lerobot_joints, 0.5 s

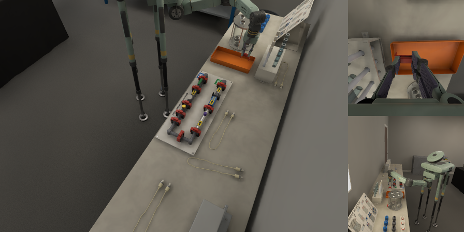R joints 5 104 86 82 77 96 43, 615 -424 142, 0 0 -100, -75 66 0, 27. Torso joints 618. Base. Camera -80 -1505 1080, 11 58 -81, 98 -19 -1
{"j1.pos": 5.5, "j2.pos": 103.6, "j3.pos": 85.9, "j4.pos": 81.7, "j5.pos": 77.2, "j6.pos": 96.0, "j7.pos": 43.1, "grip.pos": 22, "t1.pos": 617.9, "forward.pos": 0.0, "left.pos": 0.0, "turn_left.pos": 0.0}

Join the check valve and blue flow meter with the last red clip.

{"j1.pos": 19.9, "j2.pos": 104.3, "j3.pos": 87.5, "j4.pos": 78.5, "j5.pos": 76.5, "j6.pos": 95.3, "j7.pos": 31.6, "grip.pos": 0, "t1.pos": 617.9, "forward.pos": -0.1, "left.pos": -0.1, "turn_left.pos": 0.0}
